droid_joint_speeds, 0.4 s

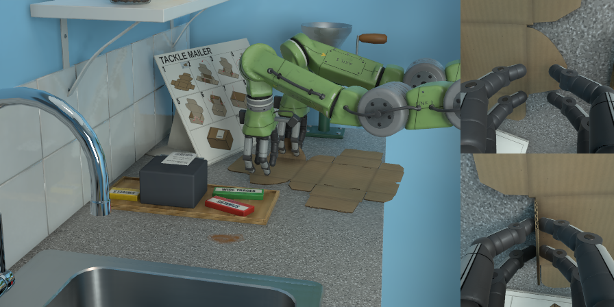R joints -6 20 51 36 133 130 46, 621 -145 29, 4 0 -100, -4 100 0, 0, tips 18 -8 146, 18 8 147, -18 8 146, -18 -7 146. L joints -12 31 33 43 145 130 60, 633 33 39, 1 -21 -98, -4 98 -21, 24, tips 19 20 147, 18 -20 146, -18 -20 147, -18 20 147. Torso joints 739. Base. Camera 121 1423 532, 37 -88 -30, -92 -40 1

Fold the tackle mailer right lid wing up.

[0.00, 0.00, 0.00, 0.00, 0.00, 0.00, 0.00, 0.95, 0.000, -0.016, 0.000, 0.000, 0.020, 0.000, 0.000, 0.019, 0.000, 0.000, -0.020, 0.000, 0.00, 0.01, -0.01, -0.01, 0.01, 0.00, 0.00, 0.81, 0.000, 0.000, 0.000, 0.000, 0.000, 0.000, 0.000, 0.000, 0.000, 0.000, 0.000, 0.000, 0.000, 0.000, 0.000, 0.000]
